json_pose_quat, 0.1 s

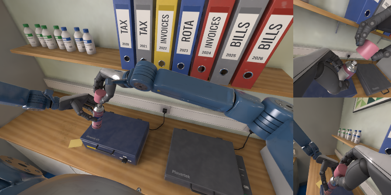R 481 435 548, -22 51 -83, 55 77 33, 43, tips 21 33 176, 31 97 179, 6 97 178, -17 90 173, -39 93 155. L 471 479 409, 6 -79 -61, -99 -12 6, 45, tips 21 -27 177, 29 -92 178, 5 -94 178, -18 -92 173, -39 -90 155. Head 24 39. Camera 136 42 922, 71 31 -63, 41 -91 0
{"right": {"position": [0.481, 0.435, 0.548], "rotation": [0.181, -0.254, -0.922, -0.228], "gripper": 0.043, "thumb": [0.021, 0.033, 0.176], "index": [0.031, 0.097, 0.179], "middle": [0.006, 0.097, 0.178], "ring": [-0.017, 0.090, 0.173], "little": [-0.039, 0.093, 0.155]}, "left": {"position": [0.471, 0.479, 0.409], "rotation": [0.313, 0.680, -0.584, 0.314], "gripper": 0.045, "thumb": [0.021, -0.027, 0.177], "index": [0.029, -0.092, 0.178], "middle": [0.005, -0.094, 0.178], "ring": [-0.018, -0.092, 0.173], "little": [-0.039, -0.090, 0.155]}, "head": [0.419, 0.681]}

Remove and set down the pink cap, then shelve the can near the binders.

{"right": {"position": [0.478, 0.422, 0.540], "rotation": [0.180, -0.254, -0.923, -0.226], "gripper": 0.029, "thumb": [0.025, 0.068, 0.166], "index": [0.029, 0.075, 0.173], "middle": [0.006, 0.086, 0.174]}, "left": {"position": [0.475, 0.483, 0.415], "rotation": [0.310, 0.685, -0.575, 0.323], "gripper": 0.030, "thumb": [0.019, -0.065, 0.167], "index": [0.029, -0.072, 0.172], "middle": [0.006, -0.084, 0.174], "ring": [-0.017, -0.084, 0.170]}}
